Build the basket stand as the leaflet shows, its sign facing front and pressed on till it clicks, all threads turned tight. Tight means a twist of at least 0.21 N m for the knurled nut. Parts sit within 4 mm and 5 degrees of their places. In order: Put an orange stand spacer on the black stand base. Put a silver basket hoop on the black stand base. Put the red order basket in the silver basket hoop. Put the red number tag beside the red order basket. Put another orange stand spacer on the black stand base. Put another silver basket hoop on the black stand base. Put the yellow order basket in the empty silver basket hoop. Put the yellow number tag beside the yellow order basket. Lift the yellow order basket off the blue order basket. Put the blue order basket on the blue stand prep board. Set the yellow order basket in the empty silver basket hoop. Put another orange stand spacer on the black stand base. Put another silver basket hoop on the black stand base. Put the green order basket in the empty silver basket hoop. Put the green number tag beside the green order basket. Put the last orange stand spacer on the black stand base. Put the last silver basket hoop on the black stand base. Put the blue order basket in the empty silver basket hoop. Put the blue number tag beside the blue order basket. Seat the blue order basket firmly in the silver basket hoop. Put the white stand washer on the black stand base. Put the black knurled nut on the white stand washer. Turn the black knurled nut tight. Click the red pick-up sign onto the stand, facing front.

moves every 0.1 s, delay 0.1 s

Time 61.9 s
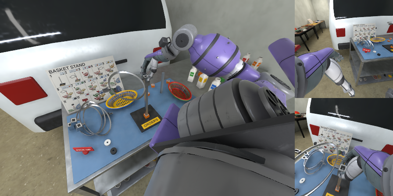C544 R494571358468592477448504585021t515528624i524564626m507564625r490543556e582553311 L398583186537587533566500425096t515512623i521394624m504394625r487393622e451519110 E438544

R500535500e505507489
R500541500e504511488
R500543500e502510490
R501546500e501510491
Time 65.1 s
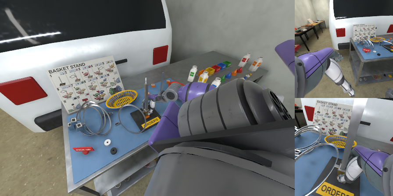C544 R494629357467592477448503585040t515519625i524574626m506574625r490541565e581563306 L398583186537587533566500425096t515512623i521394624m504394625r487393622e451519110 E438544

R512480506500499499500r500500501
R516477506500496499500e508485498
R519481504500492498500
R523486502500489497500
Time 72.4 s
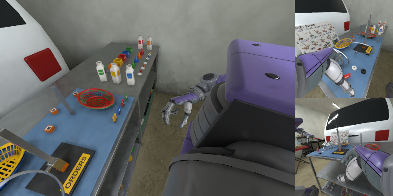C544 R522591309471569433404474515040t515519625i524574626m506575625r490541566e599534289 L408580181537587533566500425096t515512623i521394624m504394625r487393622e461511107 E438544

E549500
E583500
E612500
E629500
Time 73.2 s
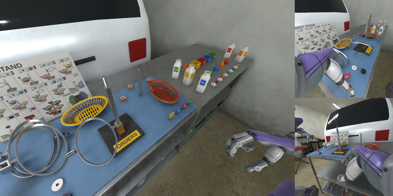C544 R569591272435569468437474574040t515519625i524574626m506575625r490541566e614534206 L399580249550587500500500400096t515512623i521394624m504394625r487393622e391511159 E479544

hold
hold
hold
hold
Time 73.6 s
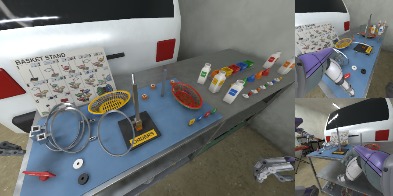C544 R575591259430569479450474583040t515519625i524574626m506575625r490541566e609534187 L404580264549587492484500401096t515512623i521394624m504394625r487393622e381511177 E489544

hold
hold
R499494509500500496500t500505500i500495500m500497501
R498487520499500492500t500506500i500494500m500491501
R496480531499500487500i500494500m500495500
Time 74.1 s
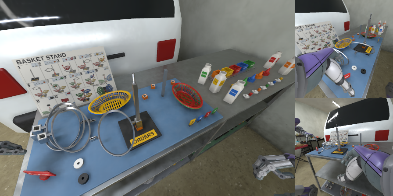C544 R575589262433571479449477583037t515521625i524572626m506573626r490541566e609533187 L404580264549587492484500401096t515512623i521394624m504394625r487393622e381511177 E489544

R496475540498500483500t500505500i500494500m500494500
R495472544498500482500t500501499i500499499m500498499
R494473544498501482500t500507498i500496499m500495499r500500499
R493473544499501482500t500502500i500499500m500498500
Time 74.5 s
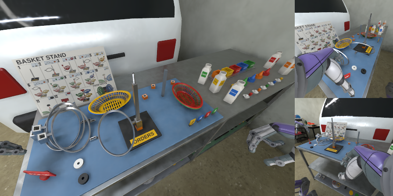C544 R574579279453585476445493583025t515526624i524566625m506566625r490541566e615524198 L404580264549587492484500401096t515512623i521394624m504394625r487393622e381511177 E489544

R493474544499500483500t500505499i500497500m500498499
R494478543500498484500t501511498i499494499m500495498r500500497
R495483543501497485500t500500501i500500501m500501500r500500501
R495489542502495488500i500502500m500502501
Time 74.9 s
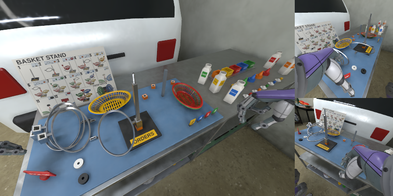C544 R572569298477594474444509582012t516534623i523562625m506562624r490541564e620518218 L404580264549587492484500401096t515512623i521394624m504394625r487393622e381511177 E489544

R496496540503493491500
R497502539504491493500
R497508539505488494500
R498514538507486497500
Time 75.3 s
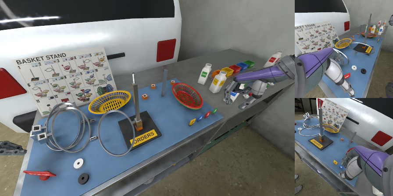C544 R572568316492597477436513576020t515530625i523565625m506565625r490541566e621523240 L404580264549587492484500401096t515512623i521394624m504394625r487393622e381511177 E489544

R498518537507484499500
R499521537508483500500 L500500500
R499522537508483500500
R499522536508483500500
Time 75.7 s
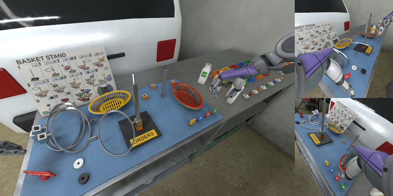C544 R571577333498599486419507559020t515529625i523565625m506565625r490541566e617531256 L404580264549587492484500401096t515512623i521394624m504394625r487393622e381511177 E489544

R498522537508483500500e482515534
R498523537508483500500e479513535
R499522535507484500500
R500526524505489500500
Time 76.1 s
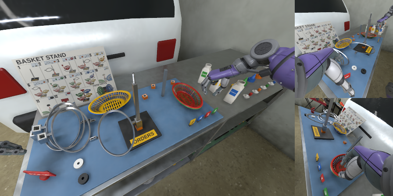C544 R571586349499600497407501536020t515529625i523565625m506565625r490541566e609538271 L404580264549587492484500401096t515512623i521394624m504394625r487393622e381511177 E489544

R500527513503494499500
R500518505
R500505501501500500500 L500500500
hold
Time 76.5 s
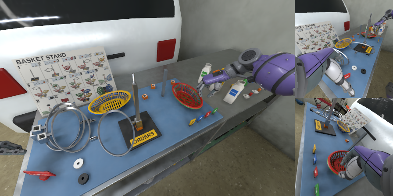C544 R570595355500600500404500528020t515529625i523565625m506565625r490541566e603543279 L404580264549587492484500401096t515512623i521394624m504394625r487393622e381511177 E489544

hold
R500504500
R500510500
R500515500
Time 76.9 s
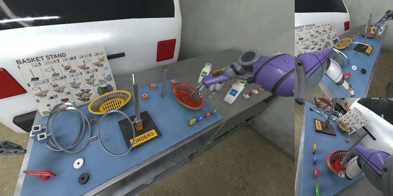C544 R571597355500600500404500528020t515529625i523565625m506565625r490541566e603544279 L404580264549587492484500401096t515512623i521394624m504394625r487393622e381511177 E489544

R500519501
R500518500
R500514500
R500511500
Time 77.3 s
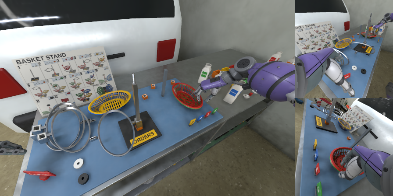C544 R571604355500600500404499528020t515529625i523565625m506565625r490541566e602546279 L404580264549587492484500401096t515512623i521394624m504394625r487393622e381511177 E489544

R500506500
R500503500
hold
hold
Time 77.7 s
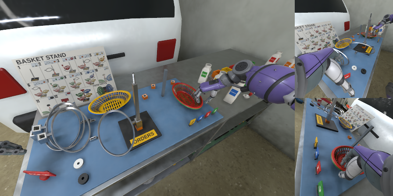C544 R571606355500600500404499528020t515529625i523565625m506565625r490541566e601548279 L404580264549587492484500401096t515512623i521394624m504394625r487393622e381511177 E489544

hold
Rt500507499i500497500m500495500
hold
Rt500506500i500497501m500495500
Rt500504500i500496500m500495500
Rt500503500i500496500m500499500
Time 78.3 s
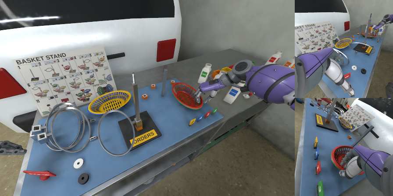C544 R570606355500600500404499528011t515536624i523562625m506561625r490541566e601548279 L404580264549587492484500401096t515512623i521394624m504394625r487393622e381511177 E489544

R500500500t500504500i500494500
Rt500504499i500499500m500497499
Rt501512496i499495498m500493497r500500498
Rt502520492i498491496m499489496r500500497
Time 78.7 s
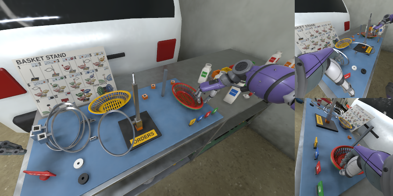C544 R570606355500600501404499528008t515536625i524559626m506560625r490541566e601548279 L404580264549587492484500401096t515512623i521394624m504394625r487393622e381511177 E489544

R500501500500499499500t502522490i498489495m499488494
R500498500t502522490r500500497
R501493500t502522491m499488495r500500497
R501487500500500500500i499490497
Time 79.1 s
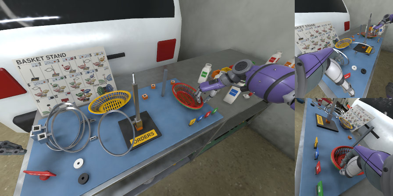C544 R570606355500600501404500527005t516538624i523558625m506558625r490541563e601548279 L404580264549587492484500401096t515512623i521394624m504394625r487393622e381511177 E489544

R500481500500500501500i499491497r500500497
R500477500501500504500
R501478500502500507500
R502482499503500510500t502518493m500489495r500501497
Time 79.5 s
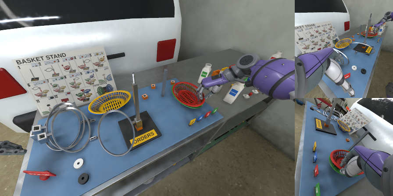C544 R570598355497600502404496527001t515541623i523557625m506557625r490541560e603545278 L404580264549587492484500401096t515512623i521394624m504394625r487393622e381511177 E489544

R503483499504500514500
R503484500504500516500
R503485499504500517500t501515493i498490496m499488493r500501499e504500495
R503486499505500517500
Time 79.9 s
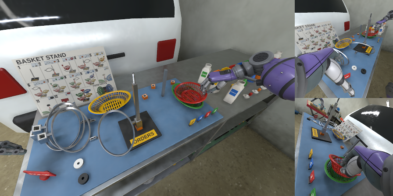C544 R571590355478597507407477527000t516544623i524558625m507557626r490542557e605545276 L404580264549587492484500401096t515512623i521394624m504394625r487393622e381511177 E489544

R503485499505500517500
R503486499505500517500t501513494i498489496r500501499
R503486500505500518500
R502488500504500515500
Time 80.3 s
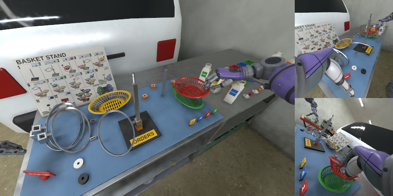C544 R571583354454587514416451524000t516544622i523558625m508557625r490543556e606547273 L404580264549587492484500401096t515512623i521394624m504394625r487393622e381511177 E489544

R501491499503500511500
R501495499502500507500
R500498500
hold
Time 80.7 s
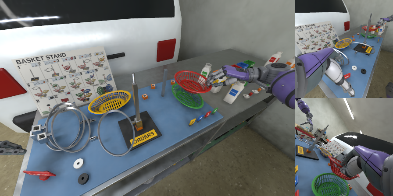C544 R571578354439577519426436521000t516544622i523558625m508557625r490543556e606549273 L404580264549587492484500401096t515512623i521394624m504394625r487393622e381511177 E489544

hold
hold
R499489496500500501500t502519491i498487494m497485491e503502496
R497477493499500501500t502520491i498486494m497484491e506501491
